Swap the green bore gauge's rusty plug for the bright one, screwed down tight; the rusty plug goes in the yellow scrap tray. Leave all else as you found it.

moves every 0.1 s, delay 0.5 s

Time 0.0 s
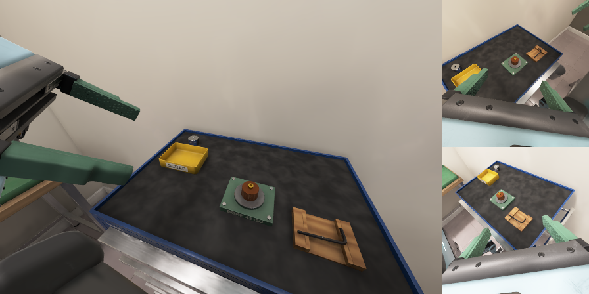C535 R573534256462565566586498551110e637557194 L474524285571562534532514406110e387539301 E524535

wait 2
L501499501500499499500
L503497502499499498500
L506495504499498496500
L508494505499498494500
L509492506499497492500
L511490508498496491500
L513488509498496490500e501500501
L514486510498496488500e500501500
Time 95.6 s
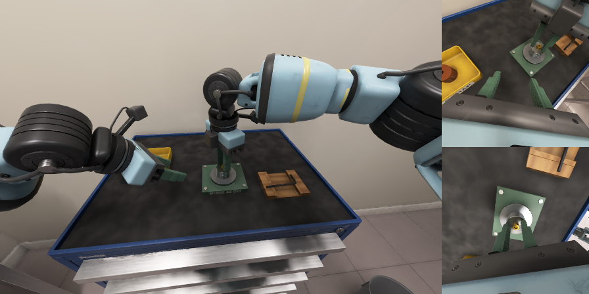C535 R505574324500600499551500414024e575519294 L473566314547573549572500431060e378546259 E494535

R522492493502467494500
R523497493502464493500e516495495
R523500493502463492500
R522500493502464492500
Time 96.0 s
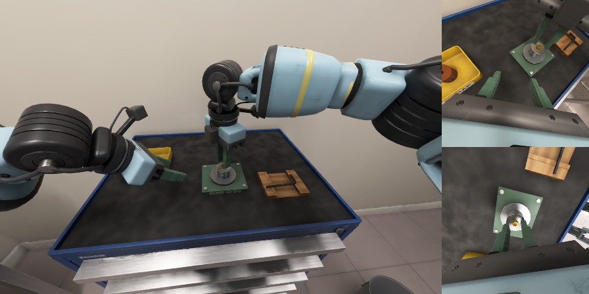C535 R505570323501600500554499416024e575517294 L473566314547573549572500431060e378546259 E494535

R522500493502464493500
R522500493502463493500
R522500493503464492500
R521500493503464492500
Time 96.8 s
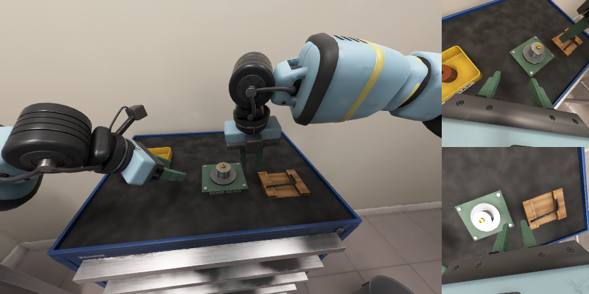C535 R525567317514597518598484511024e592515289 L473565314547573549572500431060e378545259 E494535

R520500493502464493500e529507485
R520501493502463493500
R520500492502463492500
R519501493502464492500
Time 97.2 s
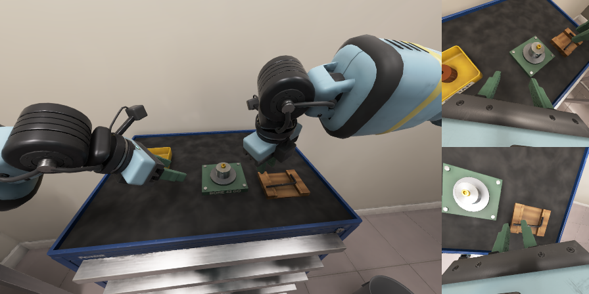C535 R533567314512595527580475555024e600516286 L473565314547573549572500431060e378546258 E494535

R517507496502467493500
R515515500501472494500e523514484
R509518503501483496500
R502517506
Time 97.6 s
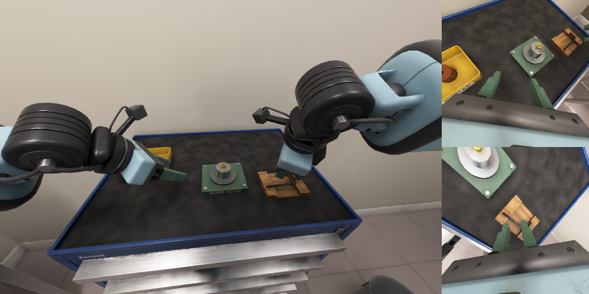C535 R542567311504593536537465586024e613519279 L473565314547573549572500431060e378545259 E494535

R499510504
R499503502
R500500500
hold
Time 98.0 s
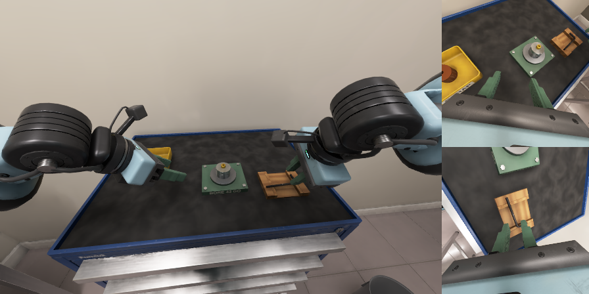C535 R549572310496592538491461592024e625526272 L473565314547573549572500431060e378546259 E494535

R500501500500500500494
R497507502499499501500
R495514503499497501488
R495517504
R496516504500498501500
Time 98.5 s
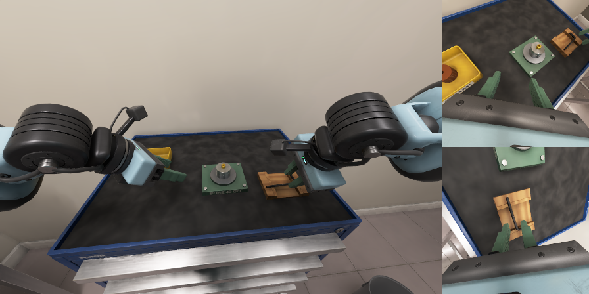C535 R549575311496592539490461592024e625528272 L473566314547573549572500431060e378546259 E494535

R497512503500498501500
R499508502
R499506502
R499505503
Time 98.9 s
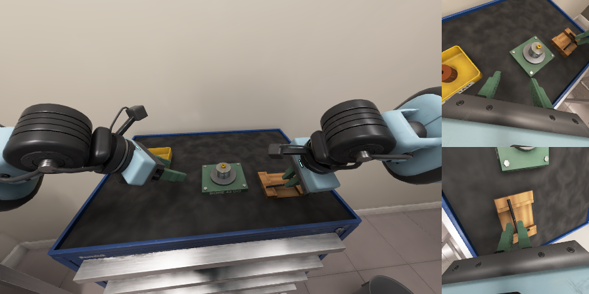C535 R547579312494592538488462592011e625529273 L473566314547573549572500431060e378546259 E494535

R500504502
hold
hold
R500499500500500500489
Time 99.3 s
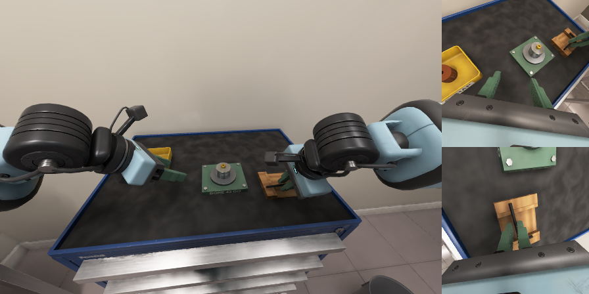C535 R546583313492592537487462592011e625532274 L473566314547573549572500431060e378546259 E494535

hold
hold
hold
hold
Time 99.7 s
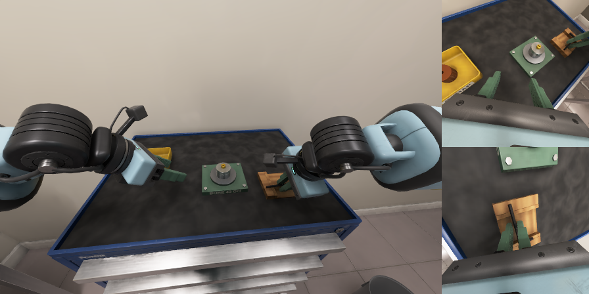C535 R546585314492592537487462592011e624533275 L473566314547573549572500431060e378546259 E494535

hold
R500492500
R499483500499500500500
R495474501496503502500e494484501
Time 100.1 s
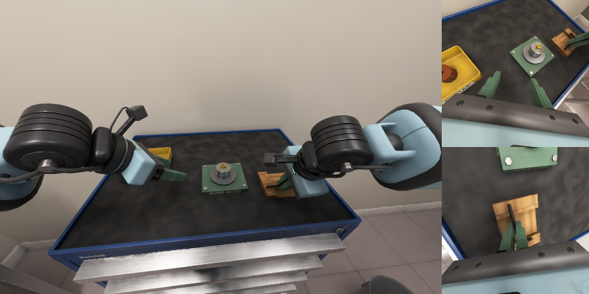C535 R546584314492592538487462591006e624532275 L473566314547573549572500431060e378546259 E494535

R490471503491506504500
R482477506485510506500
R476487508479513508500
R473491509477515510500
R472492509477515510500
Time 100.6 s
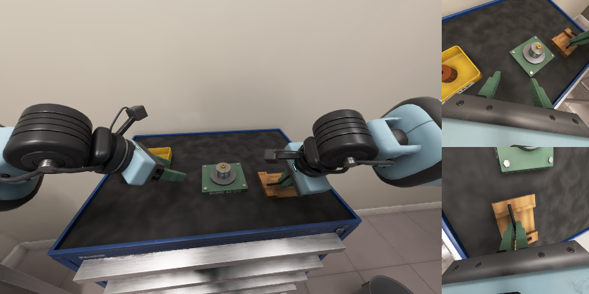C535 R546581314492593537487462592005e624531274 L473566314547573549572500431060e378546259 E494535

R473492508477515510500
R472492508477515510500
R472491509478515510500
R472490510478515510500
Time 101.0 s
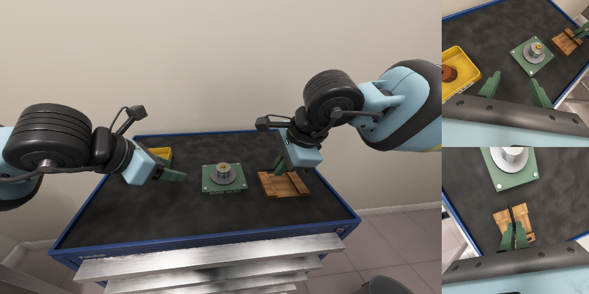C535 R539571316488598518503483598005e616526280 L473565314547573549572500431060e378546259 E494535

R471490510477515510500
R471489510477515510500e475508511
R472489511477515510500
R472488511477515510500
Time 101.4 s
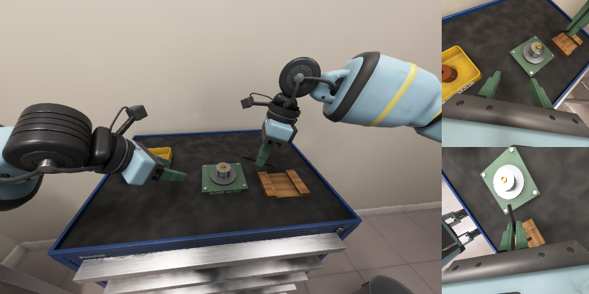C535 R527567320474596487525520595005e605527288 L473565314547573549572500431060e378546259 E494535

R471489511477515510500
R472489512478515510500
R476497511481513508500
R482506509486510506500
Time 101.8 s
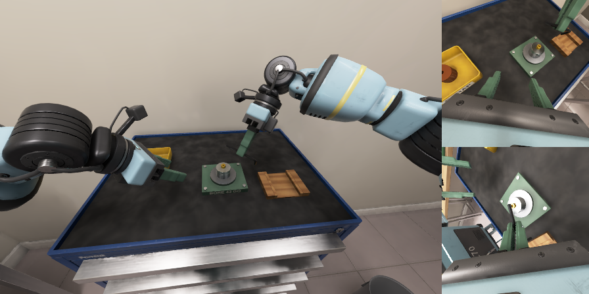C535 R513562325453579462540558571005e592532294 L473565314547573549572500431060e378545259 E494535

R490514505492505504500
R497517501
R500512499
hold
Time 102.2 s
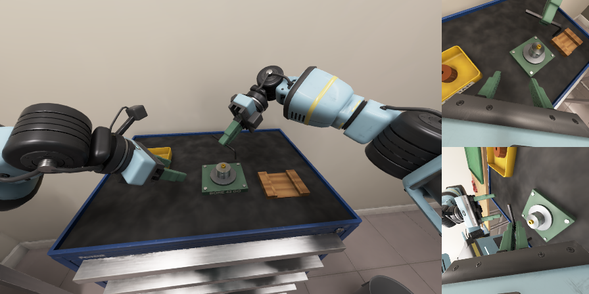C535 R502557330435559451542581541005e585537297 L473565314547573549572500431060e378545259 E494535

hold
hold
R500503501501501501500
R499505501501502501500
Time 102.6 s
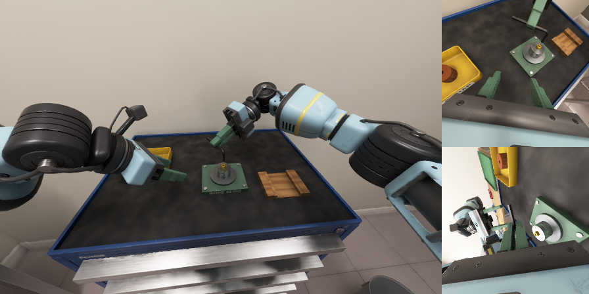C535 R497563332428547450540588525005e582544298 L473565314547573549572500431060e378546259 E494535

R499505500500502501500
R499504500
R499502501500502500500
R499502501500503500500
R500501500501503500500
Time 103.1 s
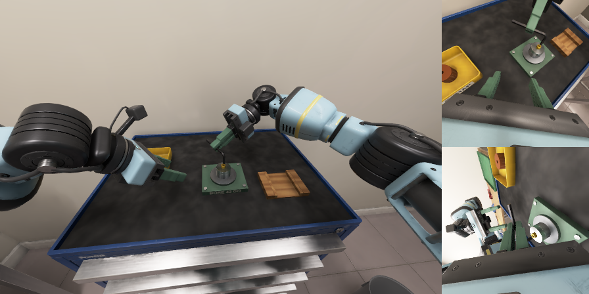C535 R497564332427547451540588526005e583544298 L473565314547573549572500431060e378546259 E494535

R501502500501503500500
R502502500500504500500
R502500501500503501500
R502499502500503500500
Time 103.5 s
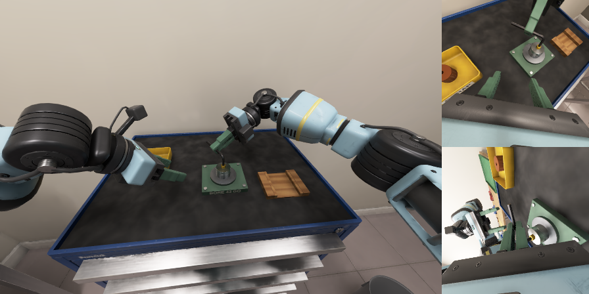C535 R497565332426547452540588525005e584546298 L473565314547573549572500431060e378546259 E494535

R501499502500503500500
R500499502500503500500
R500500501500503500500
R500500501500504500500
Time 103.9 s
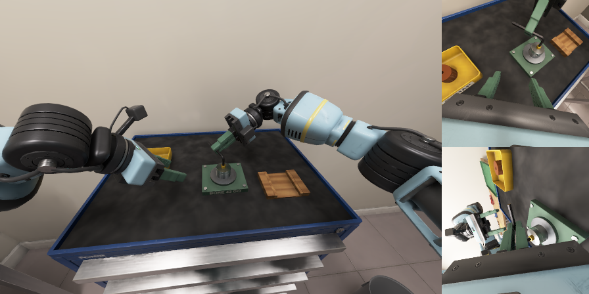C535 R498566332423547457541588523005e588546297 L473565314547573549572500431060e378546259 E494535

R501500500500504500500
R501500500500503500500
R502500501500503500500
R502500502500504500500
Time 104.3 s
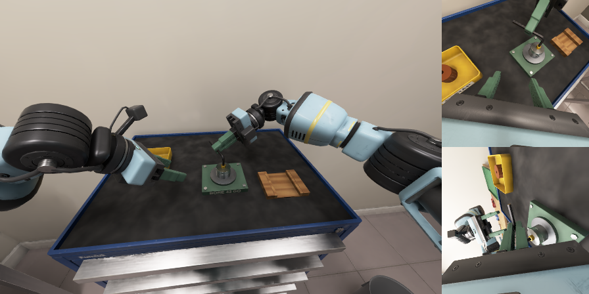C535 R498566333421547460542588521005e590546296 L473565314547573549572500431060e378546259 E494535

R502500503500504500500
R502500502500504500500e505495499
R501500502500504500500
hold
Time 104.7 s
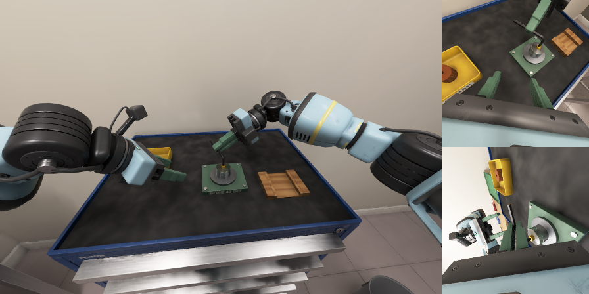C535 R498566333419547464543588519005e593546295 L473565314547573549572500431060e378546259 E494535

hold
R500501500500498500500
R499502500500495500500
R498503499500493500500
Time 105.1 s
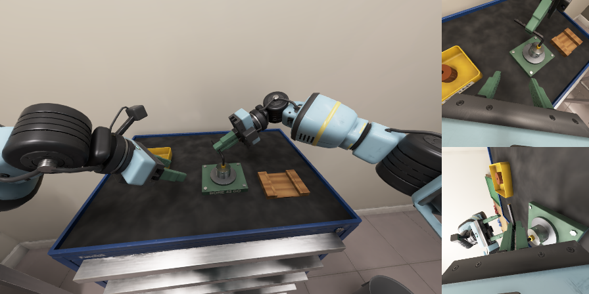C535 R499566333418547468544588517005e595545295 L473565314547573549572500431060e378546259 E494535

R498502499500493500500
hold
hold
hold
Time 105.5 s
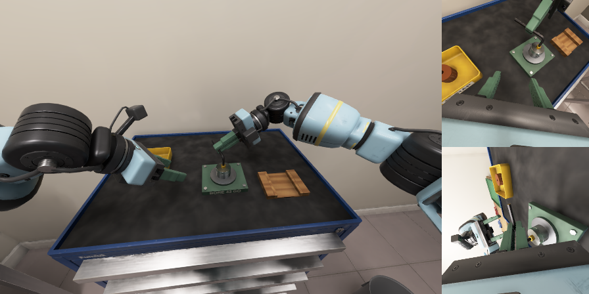C535 R499566333417547468544588517005e596545295 L473565314547573549572500431060e378546259 E494535

R500502500501500500519
hold
hold
hold
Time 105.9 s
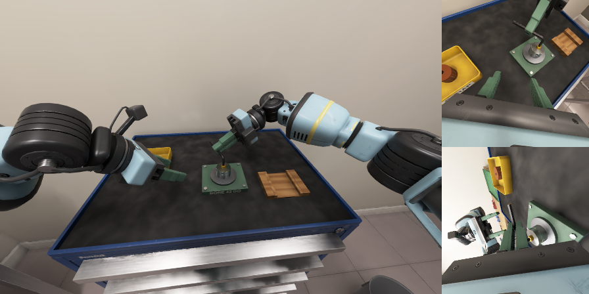C535 R498566333420547461542589520005e591545296 L473565314547573549572500431060e378546259 E494535

R499499501502500497500
R499500502505501491500
R498501503509502485500
R497501505512502480500
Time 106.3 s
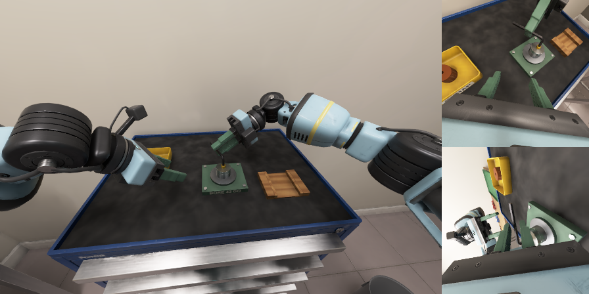C535 R498567333420547462542588520024e592546296 L473565314547573549572500431060e378546259 E494535

R497501506514503477500
R498502507516503476500
R499502507516502476500
R499502507516502477500
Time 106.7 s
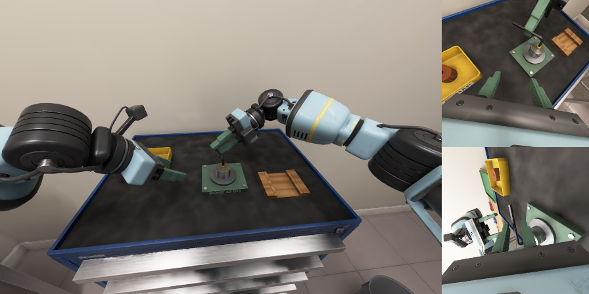C535 R498567333423553464547585523024e591543296 L473565314547573549572500431060e378546259 E494535

R499502507516502477500
R499502507516501476500
R499501507515500479500
R499501506512500483500e475482493
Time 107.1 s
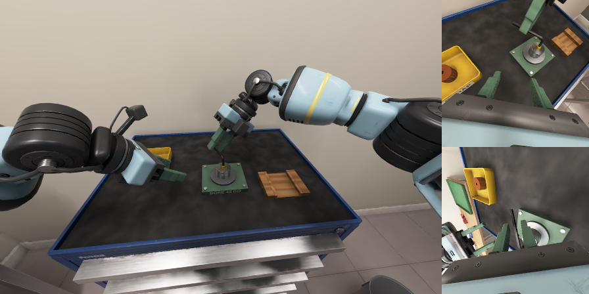C535 R497568336444580480572559536024e584529296 L473565314547573549572500431060e378546259 E494535

R500501504508500489476e483487494
hold
R501500500501500499500
hold
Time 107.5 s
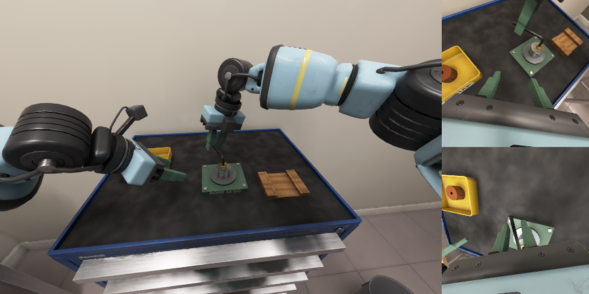C535 R496569339476597502587521544024e573517294 L473565314547573549572500431060e378546259 E494535

hold
hold
hold
hold
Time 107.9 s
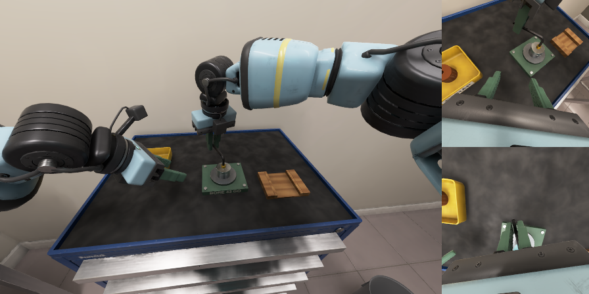C535 R496569341493599514589500545006e565511292 L473565314547573549572500431060e379546259 E494535

R505500502500508500500
R510500504500515500500
R512500504500518500500
R513500504499519499500
R514501503499520499500
R514500502499520499500
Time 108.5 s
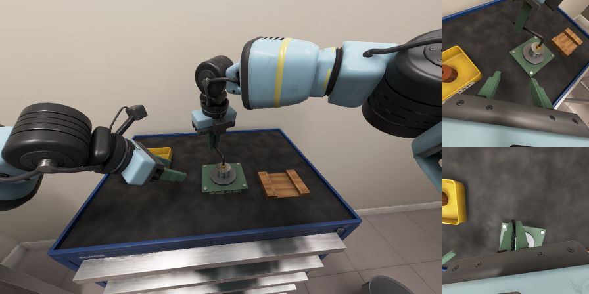C535 R496569340492599515589500545005e565511292 L473565314547573549572500431060e378545259 E494535

R514501501499519499500
R515501501499520499500
R515501500499520499500
R515501499500520500500
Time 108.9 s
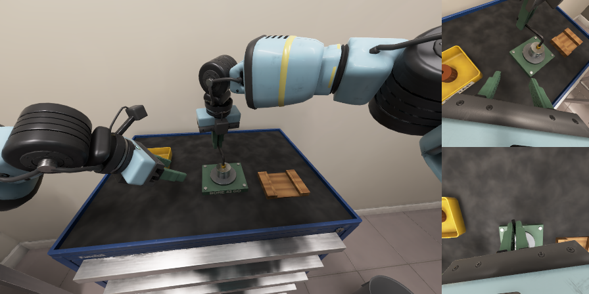C535 R500569342496599517598500522005e567510291 L473565314547573549572500431060e378546259 E494535

R515501498500521500500
R515501497499521499500e501493496
R515501496499521499500e501492495
R514501495499521499500e505498498
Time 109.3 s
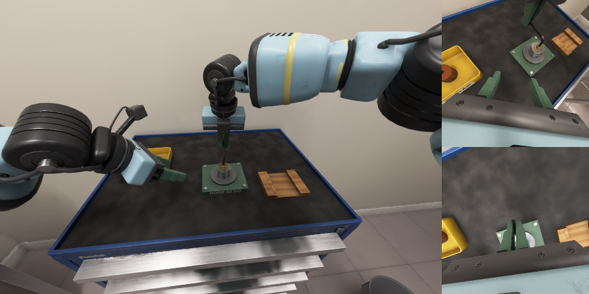C535 R505569342501599517600500494005e568508290 L473565314547573549572500431060e379546259 E494535

R514501494499521499500e507504502
R514501493499521500500
R514501492499522500500
R513501490499522499500e506499499
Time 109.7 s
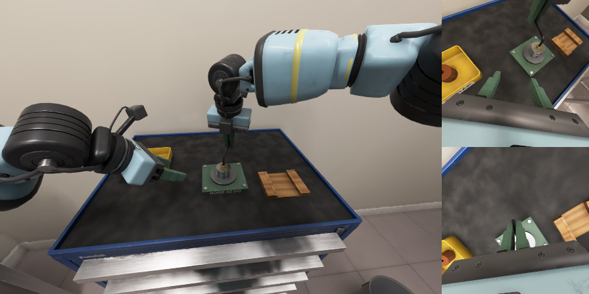C535 R510569341505599516595500467005e570505289 L473565314547573549572500431060e379546259 E494535

R513501490499522499500e507503501
R512501489498522500500e505502501
R511501488498523500500
R511501487499523499500
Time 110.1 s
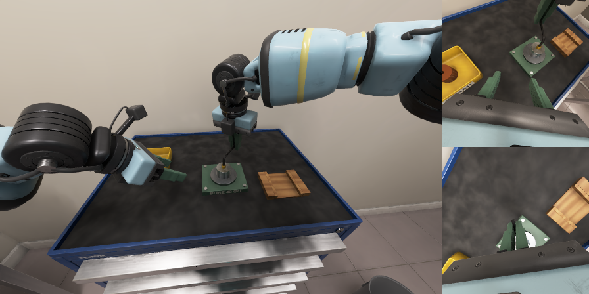C535 R515569339510599514580501440005e573504288 L473565314547573549572500431060e379545258 E494535

R510501486499523499500
R509501486499521499500e507504501
R507501489499515499500e507507503
hold
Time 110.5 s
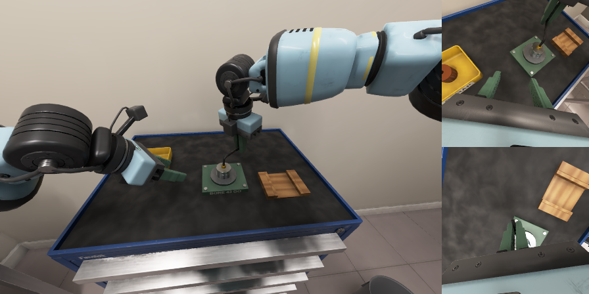C535 R519569336513598511564500423005e575505288 L473566314547573549572500431060e379546258 E494535

hold
hold
R502501499498497499500
R500501502498492499500
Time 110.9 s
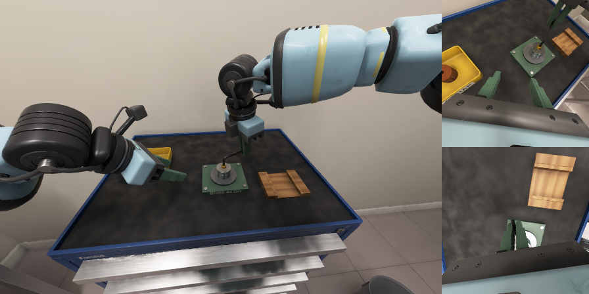C535 R521569332516598507540500408006e577504287 L473565314547573549572500431060e379545258 E494535

R499501505499489500500
R498501507500488500500
R498501505500492500500
R500501502500497499500
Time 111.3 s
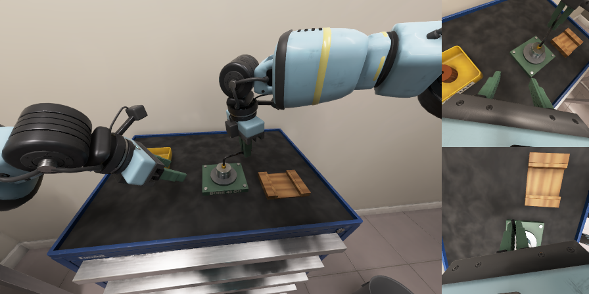C535 R522569331516598507538500407006e578505287 L473565314547573549572500431060e379545258 E494535

hold
hold
R501501501501499500519
hold
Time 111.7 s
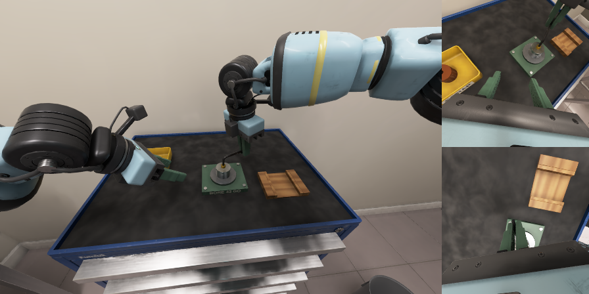C535 R521569333515599508552499414005e577507289 L473565314547573549572500431060e378546259 E494535

R500501501500500499500
R499500500
R498500500502500502500
R498500500507500507500
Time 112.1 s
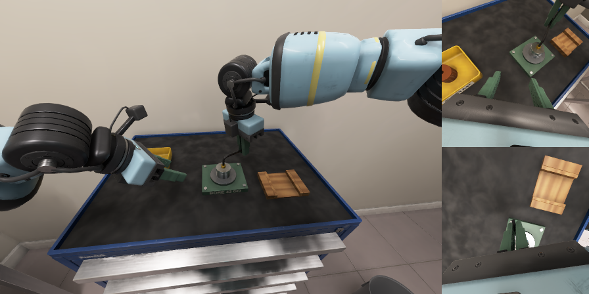C535 R521569333514599508553499415006e577507289 L473565314547573549572500431060e378546259 E494535

R497499500512499513500
R495498499515499518500
R493498499518498521500
R493498499519498522500
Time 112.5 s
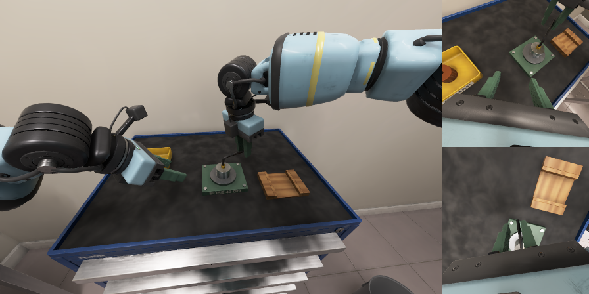C535 R520569334515599508553499415024e577507289 L473565314547573549572500431060e378546259 E494535

R493498498518498521500e540513489
R494498497519497521500e538523492
R494498498519497521500
R494499497519496520500e533535495
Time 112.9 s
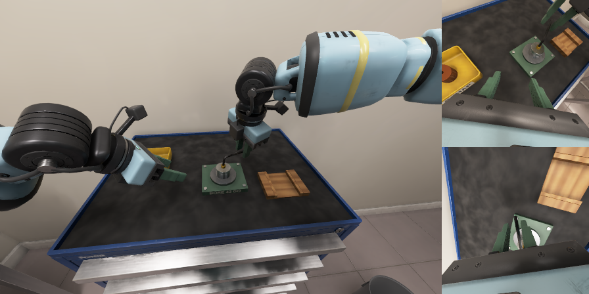C535 R519569334494596527551526418024e588506286 L473565314547573549572500431060e378546259 E494535

R494499497518496518500e528544498
R496498498515497515500e521546499
R498498499510499510500e513532499
hold
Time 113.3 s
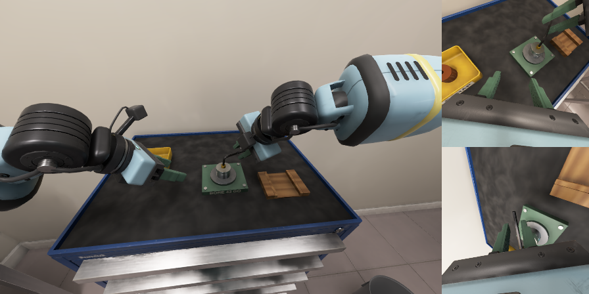C535 R516568332464578552539563433024e605512281 L473565314547573549572500431060e378546259 E494535

hold
hold
hold
hold
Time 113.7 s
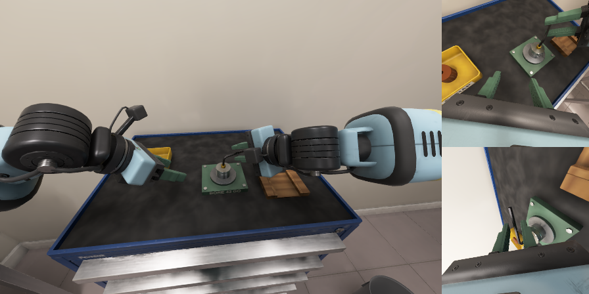C535 R514567331446553565523584451024e617529280 L473565314547573549572500431060e378545258 E494535

R500500500500499500492
R500500500500499501476e501507500
Re501507500
hold
hold
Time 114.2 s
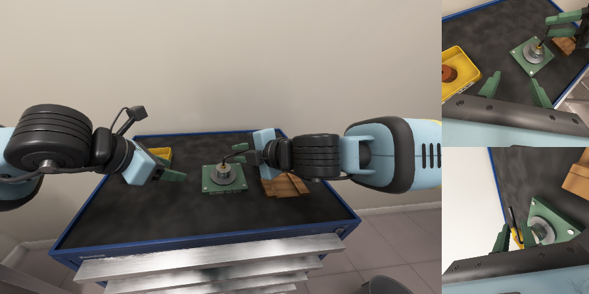C535 R513568331445550567521586453024e618532280 L473566314547573549572500431060e378546259 E494535

hold
R500500499
hold
hold
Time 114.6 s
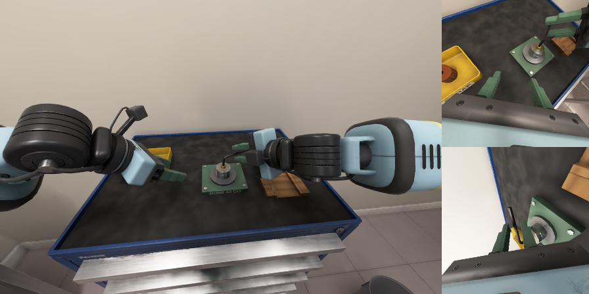C535 R513567331444550566521586453023e619534280 L473565314547573549572500431060e378545259 E494535

R500490500e502500499
R502482500501498497500e501497498
R507483498503492488500e504488494
R511489495506485478500e504479491
R513496493508481473500e504477490
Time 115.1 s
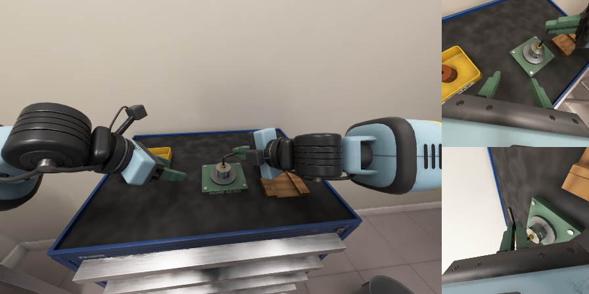C535 R514567331444550566521586453005e619534279 L473565314547573549572500431060e378545258 E494535

R513500492508479471500e501479492
R514501492509479470500e498480494
R514502493509479470500
R514501493508479470500
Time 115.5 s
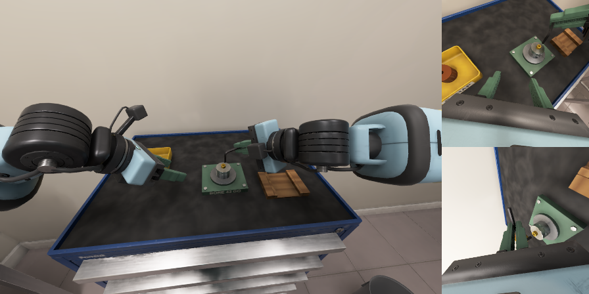C535 R515561330445554563535584459005e620529277 L473566314547573549572500431060e378546259 E494535

R515502493508479471500
R515502493508477471500
R515503492508476472500
R515505492507476473500e498497500
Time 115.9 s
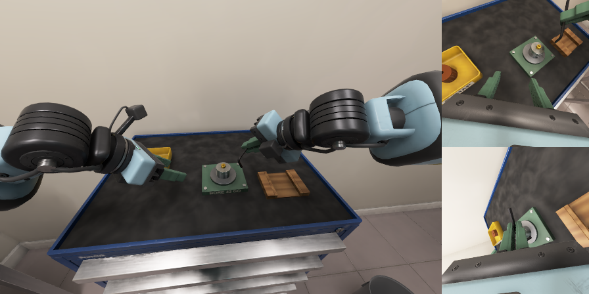C535 R520561327451567556572567482005e621522275 L473565314547573549572500431060e378545259 E494535

R515506492506475474500e500500500
R515508491505473475500
R515509491504472476500
R515511490502471477500
